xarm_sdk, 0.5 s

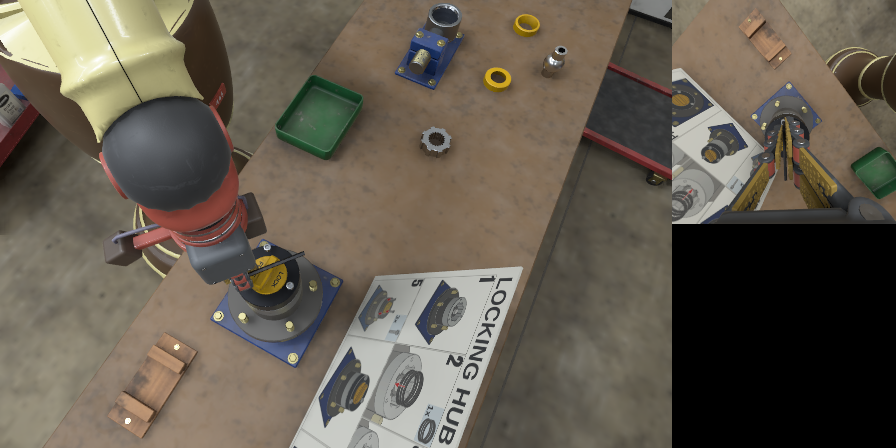R 465 -370 186, 0 -1 -100, -69 73 -1, 4. Camera 629 -487 726, -13 38 -91, 94 35 1
arm.set_servo_cartesian([464.5, -369.7, 185.8, -179.4, -0.5, -136.5])
arm.set_gripper_position(26)

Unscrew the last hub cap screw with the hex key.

arm.set_servo_cartesian([459.3, -367.7, 186.0, -180.1, -0.5, -81.6])
arm.set_gripper_position(0)
